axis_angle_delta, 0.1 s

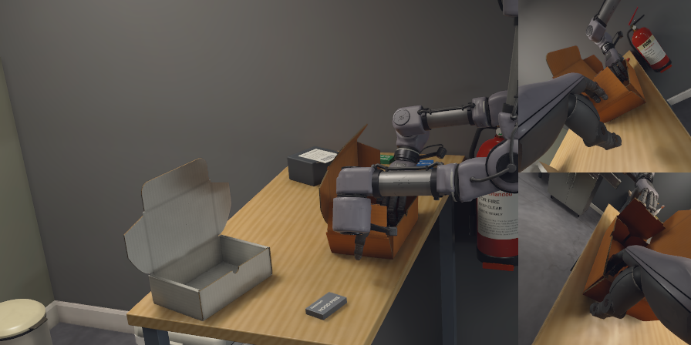R 385 -117 866, 1 4 -100, 12 99 4, 59, tips 15 10 124, 24 83 125, 5 84 125, -14 84 122, -36 85 109. L 406 165 931, 22 -38 -90, -19 89 -42, 74, tips 15 -3 125, 24 -90 126, 5 -95 125, -15 -94 122, -38 -93 108. Base. Camera -124 1624 1665, 44 -83 -34, -90 -43 -11

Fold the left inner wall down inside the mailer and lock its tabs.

right position: -0.5 0.0 -1.3; rotation: -0.85 0.51 -0.14 1.4; gripper: 6.8; thumb: -0.1 -0.3 0.0; index: 0.0 0.3 0.0; middle: 0.0 0.8 0.3; ring: 0.0 0.0 0.0; little: 0.0 0.0 0.0
left position: 0.1 -1.0 0.1; rotation: -0.82 0.11 -0.56 2.6; gripper: 8.0; thumb: 0.0 0.3 -0.1; index: 0.1 -0.7 -0.1; middle: 0.0 0.1 0.0; ring: 0.0 0.0 0.0; little: 0.0 0.0 0.0
base: 0.0 0.0 0.0
